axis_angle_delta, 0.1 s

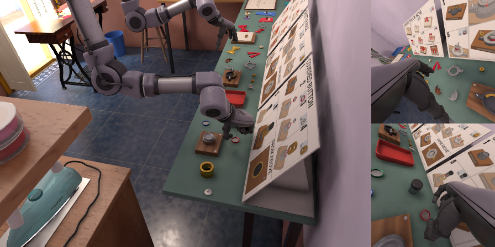R 483 -316 34, 0 0 -100, 84 54 0, 24, tips 15 19 109, 23 73 109, 5 43 74, -11 40 67, -27 38 60. L 487 212 133, 0 0 -100, -77 -64 0, 96, tips 15 12 123, 26 -105 124, 5 -106 125, -16 -106 122, -40 -102 103. Base. Camera 390 -1017 696, -9 76 -65, 99 3 -10

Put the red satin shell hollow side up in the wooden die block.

right position: -0.1 0.0 -1.7; gripper: 2.3; thumb: 0.0 0.0 0.0; index: 0.0 -0.1 0.0; middle: 0.0 0.0 -0.1; ring: 0.0 0.0 0.0; little: 0.0 0.0 -0.1
left position: 0.0 0.0 0.0
base: 0.0 0.0 0.0
